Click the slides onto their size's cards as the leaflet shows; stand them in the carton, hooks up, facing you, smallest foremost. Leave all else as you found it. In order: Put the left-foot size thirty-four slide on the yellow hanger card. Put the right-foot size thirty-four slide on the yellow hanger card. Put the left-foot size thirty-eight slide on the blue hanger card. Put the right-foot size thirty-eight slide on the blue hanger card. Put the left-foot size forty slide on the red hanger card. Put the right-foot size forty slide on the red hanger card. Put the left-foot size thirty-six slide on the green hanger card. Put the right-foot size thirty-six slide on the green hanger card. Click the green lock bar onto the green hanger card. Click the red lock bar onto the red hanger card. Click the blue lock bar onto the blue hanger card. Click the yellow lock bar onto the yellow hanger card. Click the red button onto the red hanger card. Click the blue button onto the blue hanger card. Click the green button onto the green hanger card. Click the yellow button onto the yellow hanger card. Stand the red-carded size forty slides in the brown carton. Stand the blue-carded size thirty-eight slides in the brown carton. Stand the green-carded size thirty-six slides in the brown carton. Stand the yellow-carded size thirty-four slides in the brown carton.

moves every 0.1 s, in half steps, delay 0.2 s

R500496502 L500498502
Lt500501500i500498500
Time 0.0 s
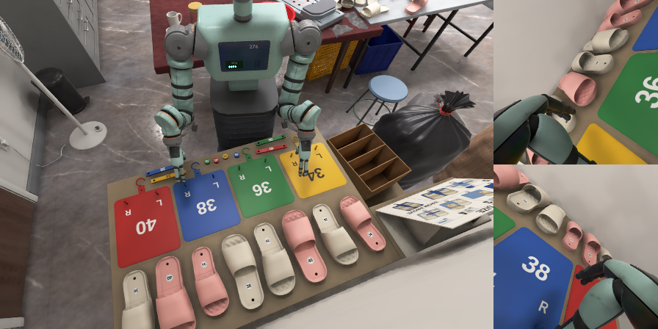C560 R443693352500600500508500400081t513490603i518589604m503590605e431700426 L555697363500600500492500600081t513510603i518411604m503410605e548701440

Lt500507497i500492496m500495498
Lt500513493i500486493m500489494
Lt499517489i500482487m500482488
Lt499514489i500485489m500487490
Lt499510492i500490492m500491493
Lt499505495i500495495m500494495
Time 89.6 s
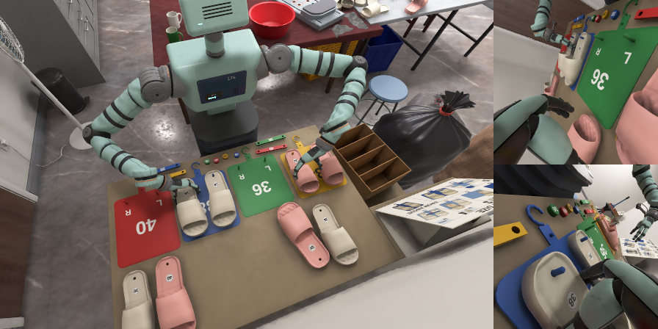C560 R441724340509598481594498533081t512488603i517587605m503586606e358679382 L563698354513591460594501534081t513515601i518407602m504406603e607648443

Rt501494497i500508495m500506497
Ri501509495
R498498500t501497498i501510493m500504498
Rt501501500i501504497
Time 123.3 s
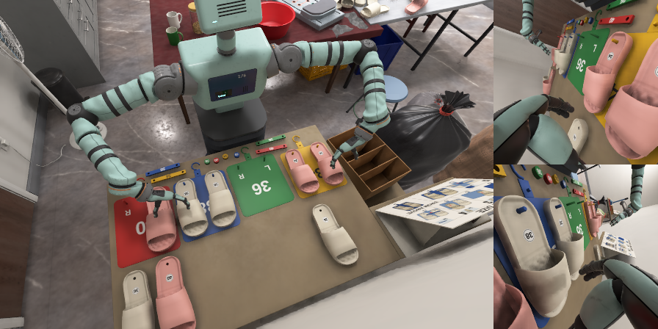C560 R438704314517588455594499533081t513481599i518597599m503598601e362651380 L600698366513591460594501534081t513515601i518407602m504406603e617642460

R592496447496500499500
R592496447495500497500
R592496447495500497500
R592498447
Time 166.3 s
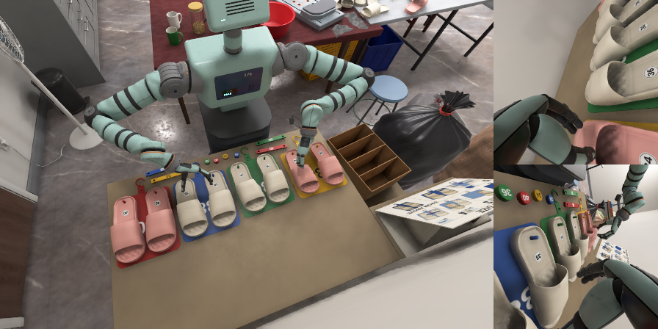C560 R457698338518584449594500534081t512487602i518592603m504592604e366663390 L562705371516598486530509595025t513479604i517443605m503440605e621661443

L596498536506460513500
L596498538506462513500i500499500
L597496539506462511500
L595496540506460511500
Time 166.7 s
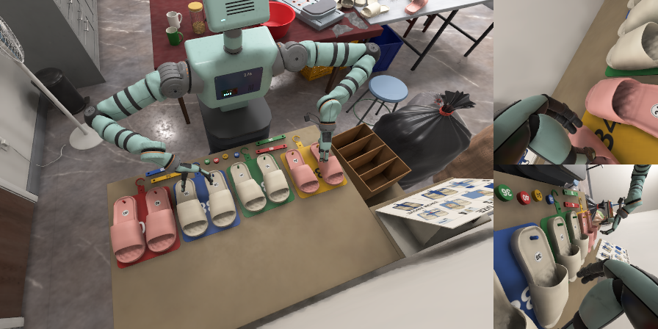C560 R457698338518584449594500534081t512487602i518592603m504592604e366663390 L584705379509599494499506600031t513483604i517439605m503439605e623646461

L581500534506466509500
L566504527503474508500
L539502515503484504500
hold
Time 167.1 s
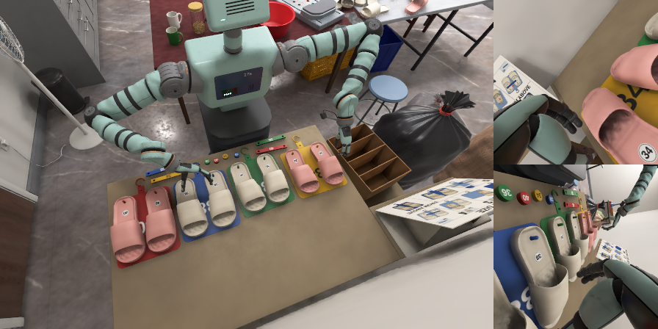C560 R456698338518584449594500534081t512487602i518592603m504592604e366663390 L603706387502600500472501596031t513483604i518439605m503439605e620629471

hold
L498496502500500500500
hold
L498498502
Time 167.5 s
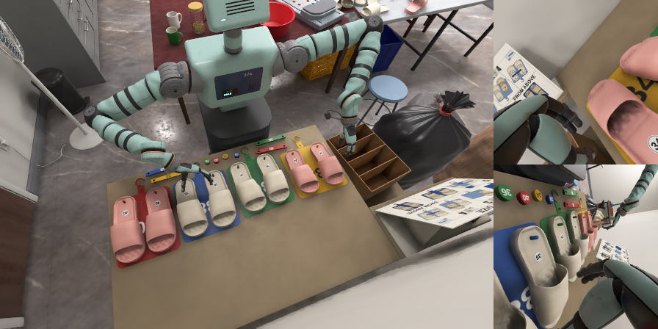C560 R457698338518584449594500534081t512487602i518592603m504592604e366663389 L606706388500600501468499595031t513483604i518439605m503439605e619626472

hold
hold
hold
L496498501
hold
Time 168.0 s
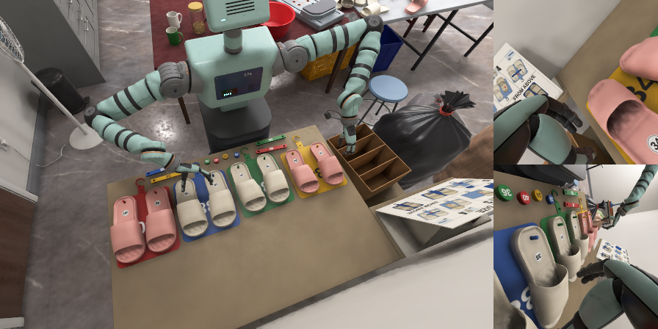C560 R457698338518584449594500534081t512487602i518592603m504592604e366663389 L606706388500600501468499595031t513483604i518439605m503439605e619626472

hold
hold
B499498500
B494493500
B488484500
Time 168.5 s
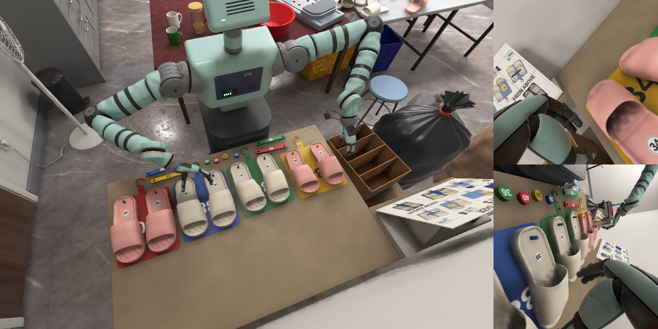C560 R457698338518584449594500534081t512487602i518592603m504592604e366663389 L605706388500600501468499595031t513483604i518439605m503439605e619626472

L493492505 B481475501
B475467501
B470460500
B466455500
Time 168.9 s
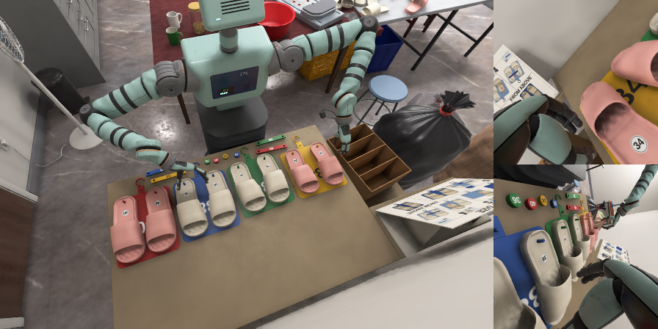C560 R450698340518584449594500534081t512487602i518592603m504592604e358663392 L599707391500600501468499595031t513483604i518439605m503439605e611626474

B463451501
B461449501
B461448501
B462449501
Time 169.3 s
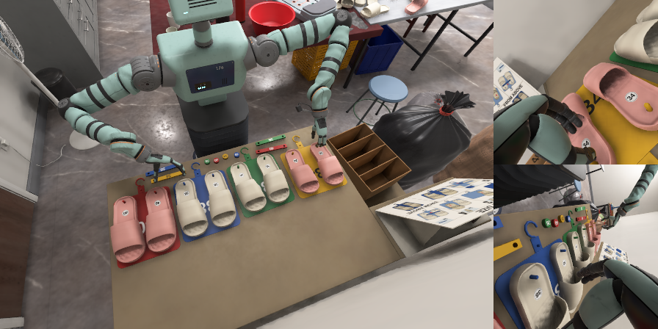C560 R426698348518584449594500534081t512487602i518592603m504592604e336663399 L575706398500600501467499595031t513483604i518439605m503439605e588626482

B464453501
B468458501
B472463500
B478470500
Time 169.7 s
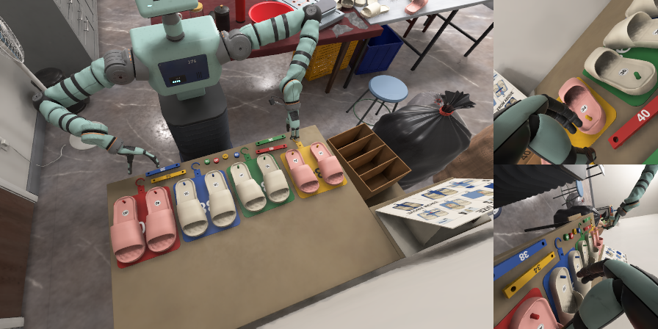C560 R399698357519584449594500534081t512487602i518592603m504592604e310663408 L548706408501600501467500594031t513483604i518439605m503439605e562626491

B484479500
B491488500
hold
hold
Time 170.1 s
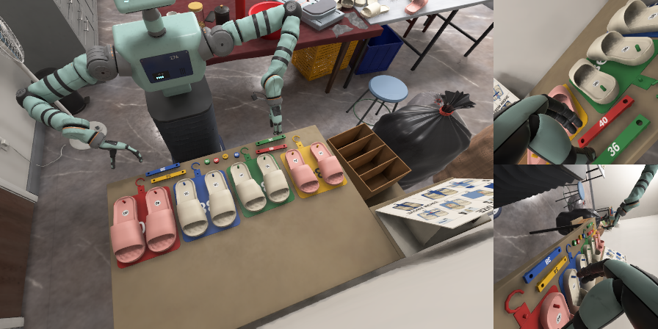C560 R383698362519584449594499534081t512487602i518592603m504592604e294663412 L532705413501600501467500594031t513483604i518439605m503439605e546626496

hold
hold
hold
hold
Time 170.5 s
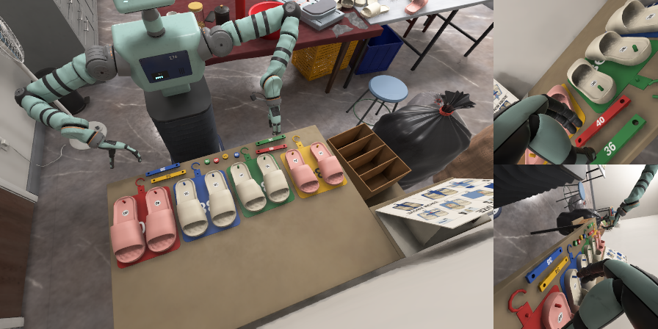C560 R383698362518584449594500534081t512487602i518592603m504592604e292663413 L532707413500600501467499594031t513483604i518439605m503439605e545626497

hold
hold
hold
hold
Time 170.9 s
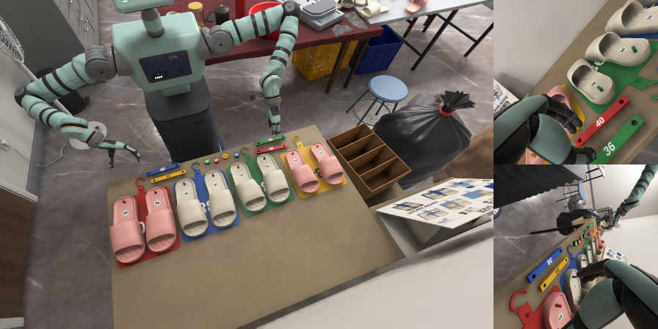C560 R383698362519584449594500534081t512487602i518592603m504592604e292663413 L531706413500600501467499594031t513483604i518439605m503439605e545626497

Le501510504
Le501520508
Le504526513
Le505536515
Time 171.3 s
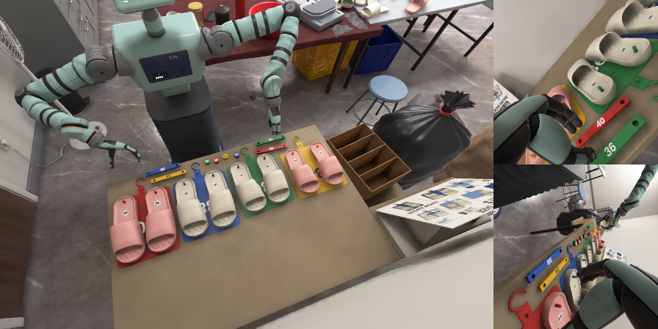C560 R383698362519584449594500534081t512487602i518592603m504592604e292663413 L532706413500600501467499594031t513483604i518439605m503439605e545627497

Le504556524
Le503580528
Le499596529
Le493610528
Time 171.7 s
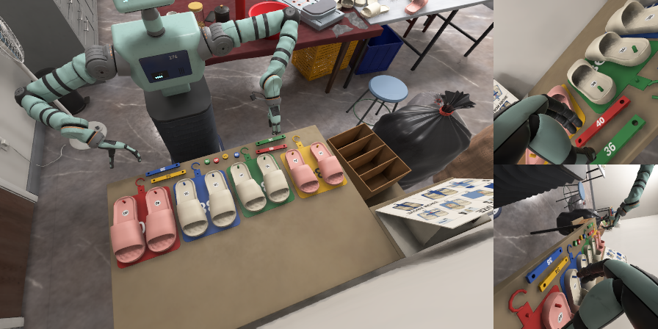C560 R383698362519584449594500534081t512487602i518592603m504592604e292663413 L531706413500600501467499594031t513483604i518439605m503439605e545635501

Le485616519
Le481602509
hold
hold
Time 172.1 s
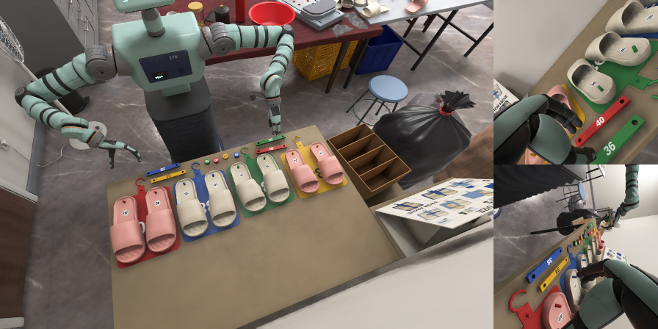C560 R383698362519584449594500534081t512487602i518592603m504592604e292663413 L532706413500600501467499594031t513483604i518439605m503439605e544657507

hold
L498502502
L498524502e492528501
L498550502498498500500
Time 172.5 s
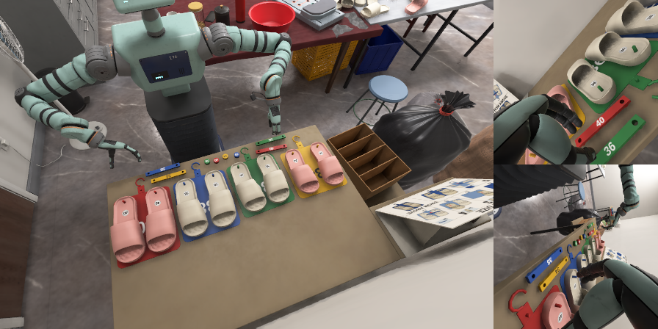C560 R383698362519584449594500534081t512487602i518592603m504592604e292663413 L532706413500600501467499594031t513483604i518439605m503439605e542664507

L498568500
L498572500
L498556502
L498538502t500497500i500502500m500503500
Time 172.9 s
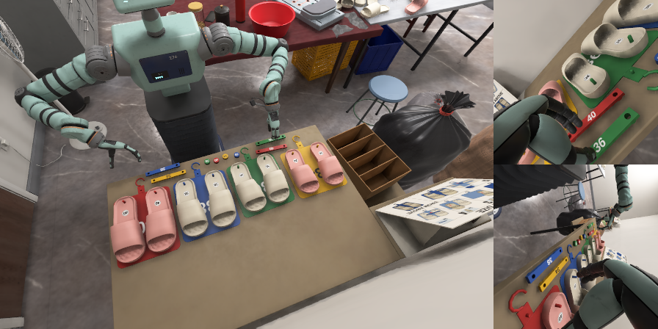C560 R383698362519584449594500534081t512487602i518592603m504592604e292663413 L531716413500600500466500594031t513483604i518439605m503439605e539673508

L498520502t500495500i500504500m500505500
L500506502i500504500m500505500
Lt500496500i500504500m500505500
Lt500496500i500504500m500505500
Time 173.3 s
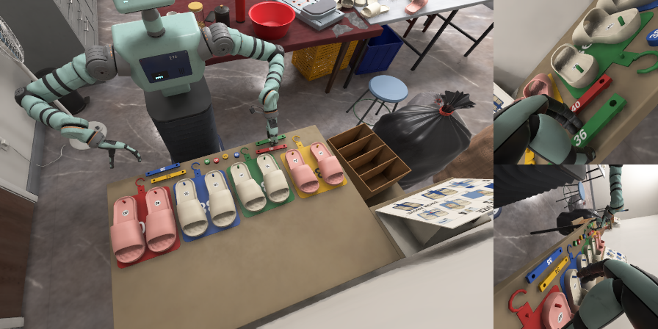C560 R383698362519584449594500534081t512487602i518592603m504592604e292663413 L531726413500600500466500594027t513481604i518440605m503441605e536679508

Lt500495500i500504500m500505500
Li500504500m500505500
Lt500494500i500504500m500505500
Lt500493499i500504500m500505500
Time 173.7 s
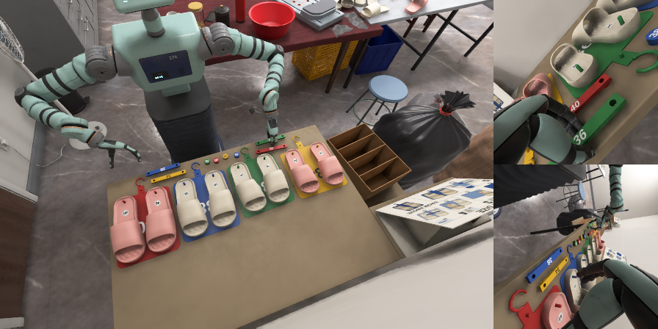C560 R383698362519584449594500534081t512487602i518592603m504592604e292663413 L531726413500600500466500594020t513479605i517445605m503447605e536679508

Lt500494499i500505500
Lt500497499i500505500m500500499
L500494500t500495499i500502500m500502499
L500468502t500491498i500502499m500503499
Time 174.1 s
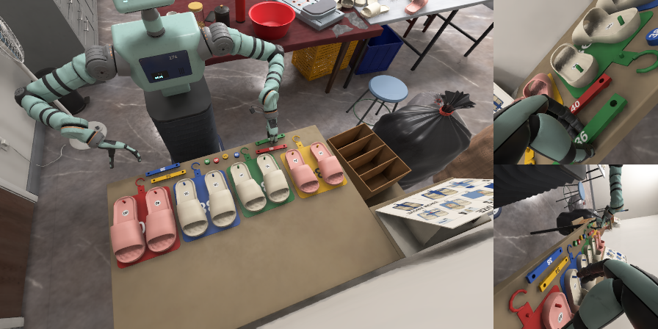C560 R383698362519584449594500534081t512487602i518592603m504592604e293663413 L531726413500600500466500594016t513478605i518450605m503451606e536679508

L498438500t500486496i500505497m500506498
L493416493t501483496i500508497
L485410482t501485496m501506497
L470434457i499508497
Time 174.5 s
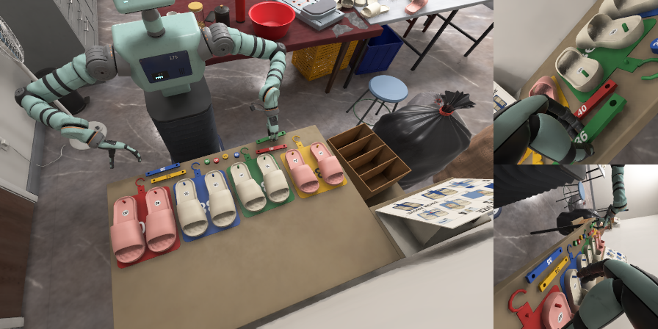C560 R383698362519584449594500534081t512487602i518592603m504592604e292663413 L531720413500600500466500594014t513477605i518450605m503451606e538675508

L455464429m501507497e516516406
L446484416500502502500e503540392
L442492415e492544390
L442496417
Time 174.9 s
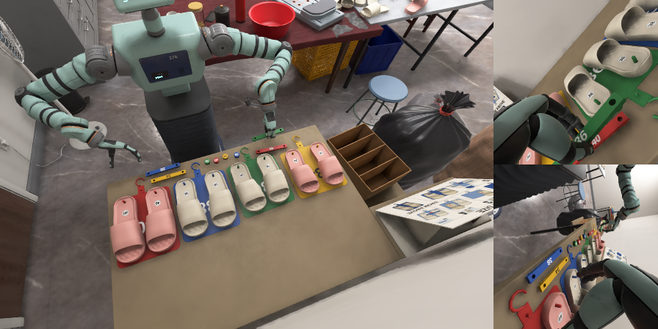C560 R383698362518584449594500534081t512487602i518592603m504592604e292663413 L525706403500600500466500594013t513476605i518450605m504451606e544670494

L445500420
L454518435498502500500
L465536453
L482538477
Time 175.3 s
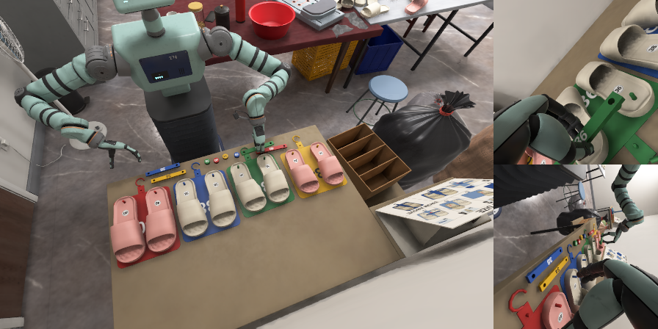C560 R383698362518584449594500534081t512487602i518592603m504592604e292663413 L513706384500600501467499594013t514476605i517450605m504451606e541678470

L495532495
L501520504
hold
L500498502498500500500
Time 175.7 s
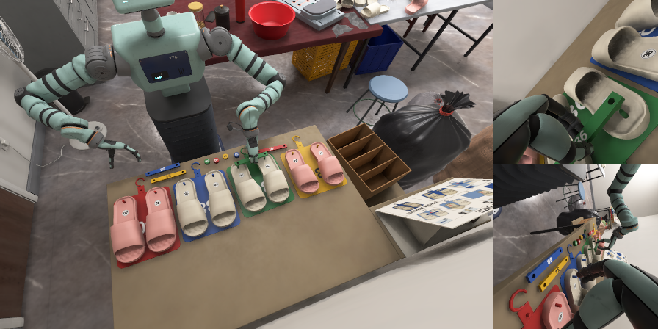C560 R383698362519584449594500534081t512487602i518592603m504592604e292663413 L508714377500600500468499595013t514476605i517450605m504451606e536684464

hold
hold
L502504502500502500500
L502510502
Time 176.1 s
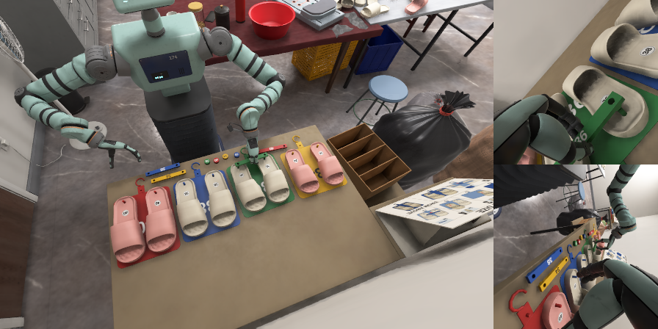C560 R383698362519584449594500534081t512487602i518592603m504592604e292663413 L508715377499600500468500595013t514476605i517450605m504451606e536685465

L500514502500502500500
L500514502
L500508502
hold
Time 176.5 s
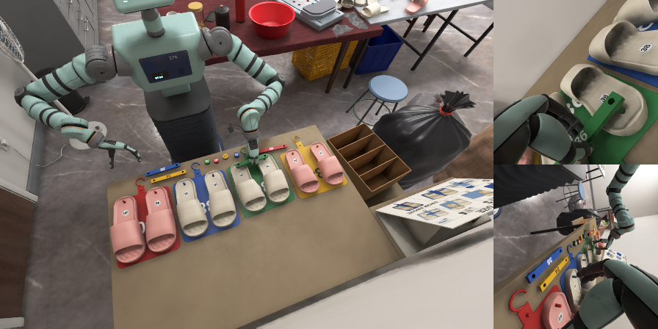C560 R383698362519584449594500534081t512487602i518592603m504592604e292663413 L509717377500600500469500595013t514476605i517450605m504451606e535686465

hold
hold
L500482502
L500468502t499486496
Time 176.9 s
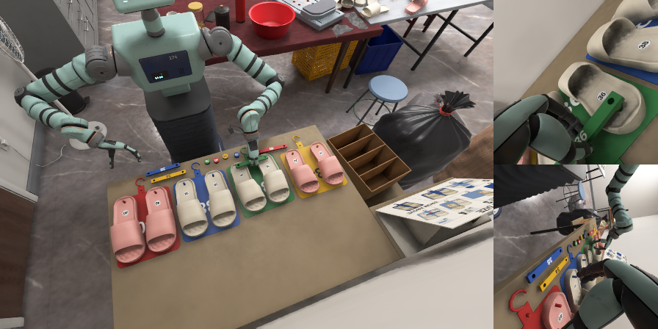C560 R383698362519584449594500534081t512487602i518592603m504592604e292663413 L509718377499600500469500595013t514476605i517450605m504451606e535686466

L500476502
hold
hold
hold
